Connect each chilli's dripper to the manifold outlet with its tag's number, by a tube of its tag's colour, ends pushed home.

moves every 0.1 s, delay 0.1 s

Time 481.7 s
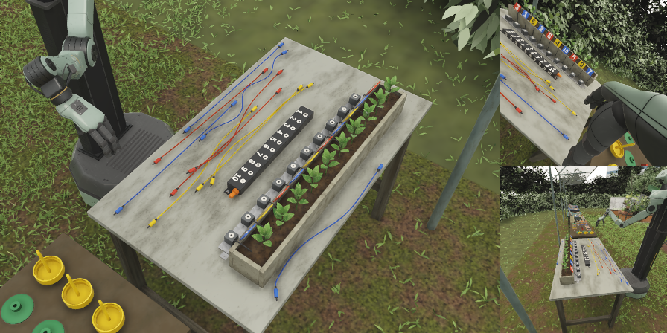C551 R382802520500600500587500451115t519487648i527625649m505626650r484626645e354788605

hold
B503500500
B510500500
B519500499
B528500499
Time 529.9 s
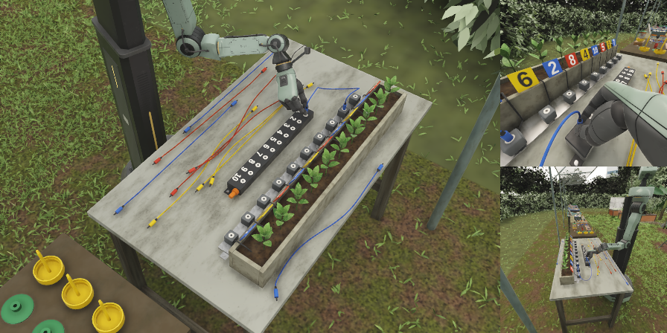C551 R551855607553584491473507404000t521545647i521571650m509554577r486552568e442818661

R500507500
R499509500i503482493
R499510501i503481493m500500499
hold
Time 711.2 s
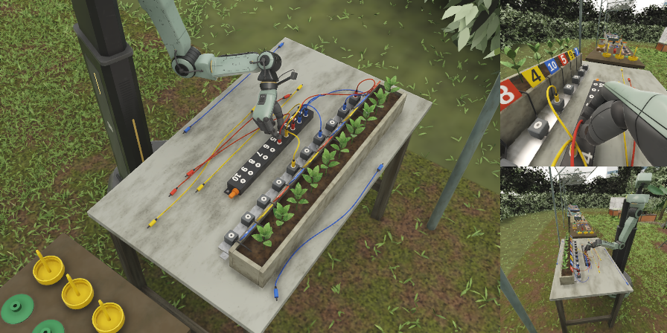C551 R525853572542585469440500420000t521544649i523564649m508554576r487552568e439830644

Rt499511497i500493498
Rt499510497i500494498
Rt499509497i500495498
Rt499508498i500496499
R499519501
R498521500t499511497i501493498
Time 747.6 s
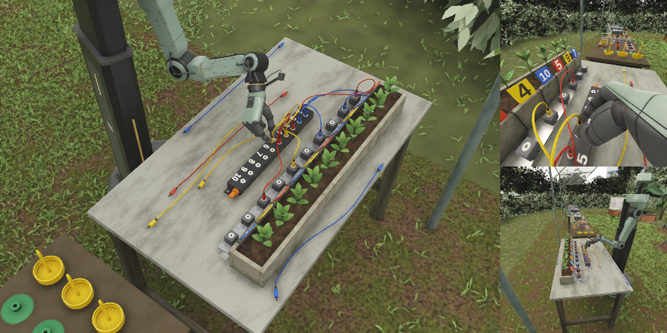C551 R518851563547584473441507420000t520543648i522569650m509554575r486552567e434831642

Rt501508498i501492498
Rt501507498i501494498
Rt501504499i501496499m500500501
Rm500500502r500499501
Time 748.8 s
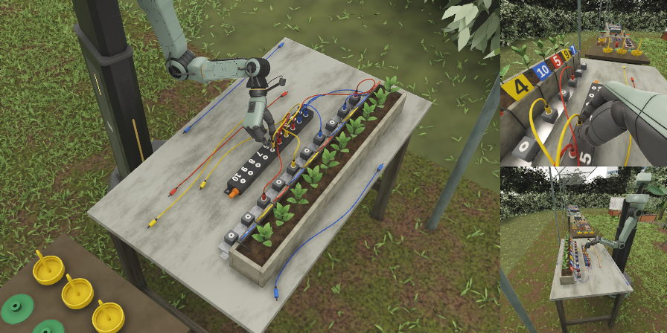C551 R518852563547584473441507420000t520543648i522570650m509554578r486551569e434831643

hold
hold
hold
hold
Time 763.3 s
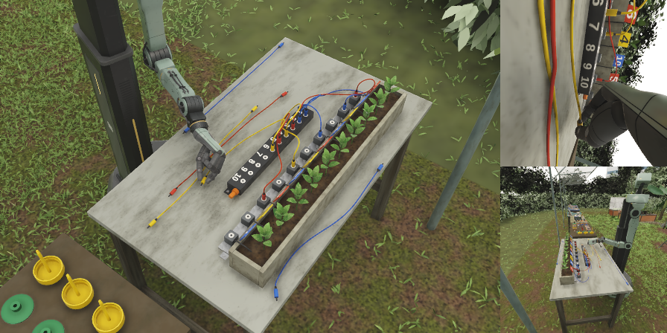C551 R460860528470549418593497464000t519542648i521570650m509553578r486551569e408835659

hold
hold
R503488507t500505499i500495498
R507474514501500499500t500506499i500494498
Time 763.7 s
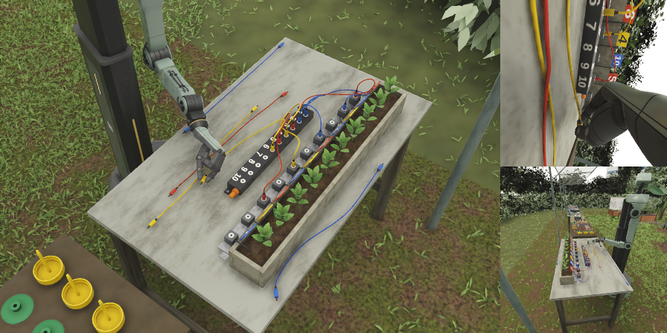C551 R460859529470549419593497464000t520542648i522570650m509553580r486550571e408835660

R510463519505504498500
R512458521509509497500t501507498i501493498m500501499r500501499
R515457521511511495500t501508498i501492498m500501498r500501498
R516460520512512494500t501509497i501491497m500501497
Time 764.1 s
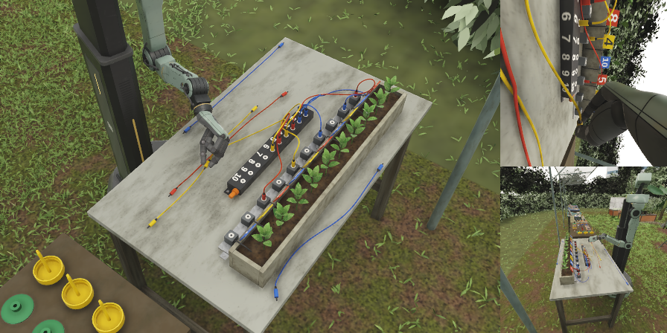C551 R465843538465558426590497456000t519543648i521570650m509553579r486551570e410835656

R519464523512513494500t502510497i502489497r500501498
R525466528513514493500t502512496i502488496
R531470531513515491500m500500499
R536477532513515490500r500500499
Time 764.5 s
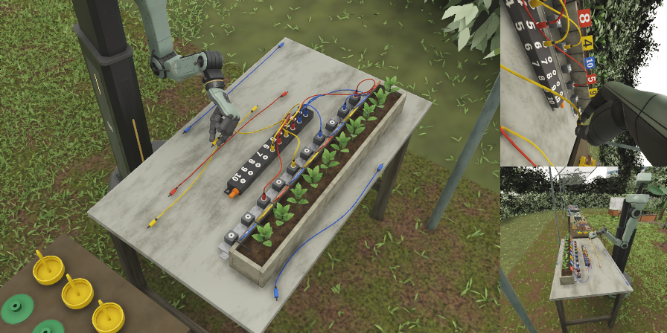C551 R474828550460574445579497439000t520544648i522569650m509554577r486552568e423833644

R539482533512514489500
R540485534510513487500
R539486534508512485500
R538486534507512483500
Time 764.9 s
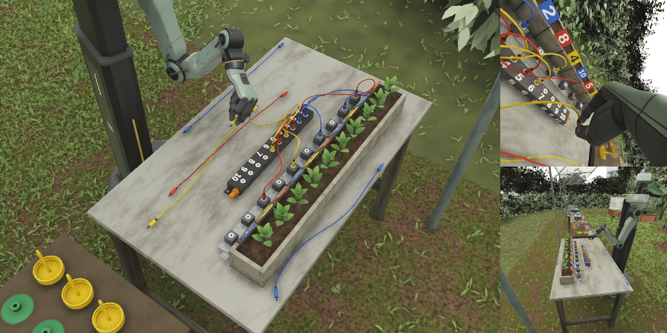C551 R493820567468589467562494422000t520544648i522569650m509554576r486552567e437830638

R537487535506511481500
R537488535506511480500
R537488534506511480500
R537488534507510479500
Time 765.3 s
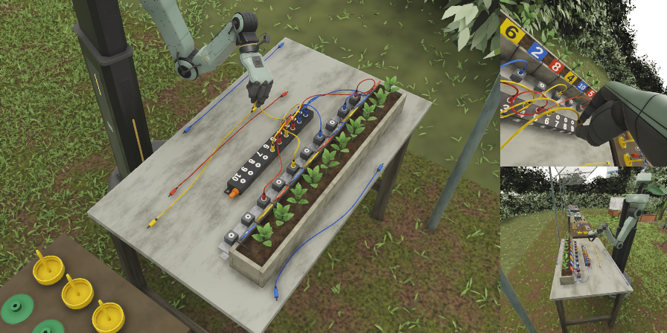C551 R511815583492597479544484412000t520544648i522569650m509554576r486552567e445828641

R539492532508510480500
R541498528509511481500
R544507521510512483500
R546516513511513486500
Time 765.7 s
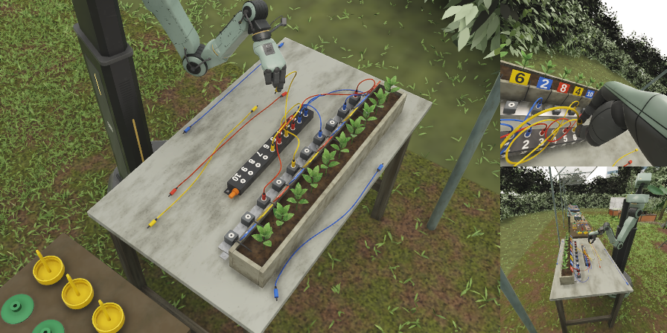C551 R528813595515598489527485405000t520544648i522569650m509554576r486552567e452825644

R547523506510514488500
R545529500509515489500
R544531497507516490500
R543532497505516490500
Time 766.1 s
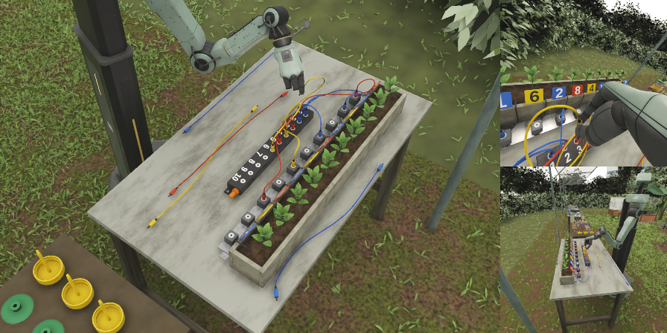C551 R551826597532595498500498400000t520544648i522569650m509554576r486552567e459822644

R542533497502516489500
R540533497500516488500
R534532499499513488500
R527531499498509490500
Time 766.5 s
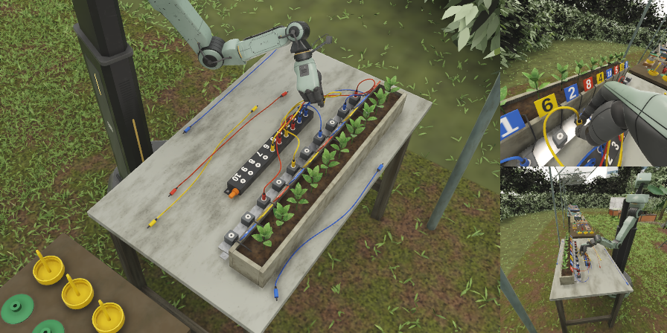C551 R570840596546588490477502403000t520544648i522569650m509554576r486552567e466818646

R518529499498506493500
R508526498i502487496
R502519498
R500509499500500499500t501510497i502489496
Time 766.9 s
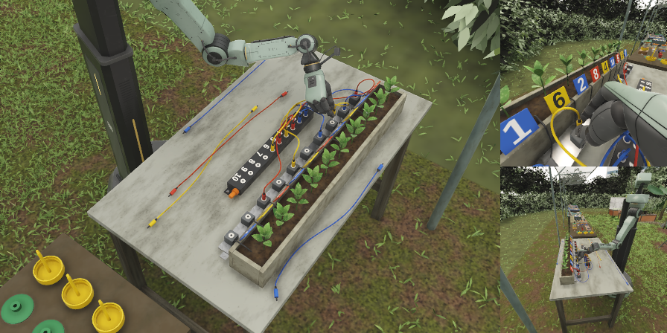C551 R575850596550585486472502404000t520544648i521569650m509554576r486552567e467817646

Rt500506499i501492498
Rt500505499i501494498m500500501r500500501
hold
Rt501507498i501493498m500500502r500499502
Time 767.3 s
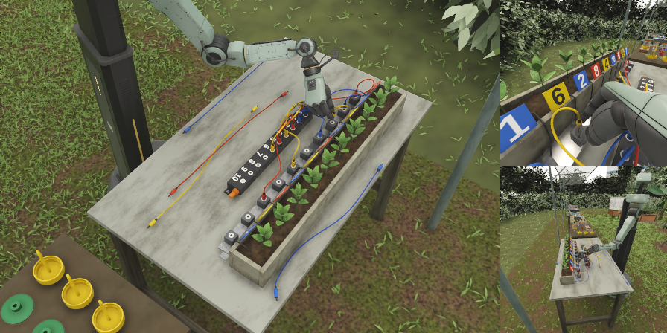C551 R575851596551585486472502404000t519543649i521569650m509554576r486552568e467817646

hold
hold
hold
R499502499501500496500
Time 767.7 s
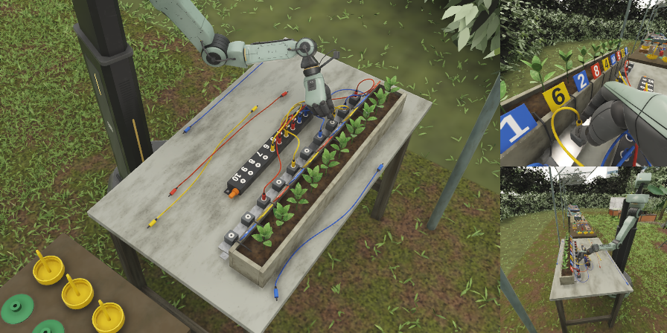C551 R575851596551585486472502404000t519543649i521569651m509554578r486551569e467817646

R498505499502500493500
R498505499501500495500t501508498i501492497
R500505500t501507498i501492498
R501505500
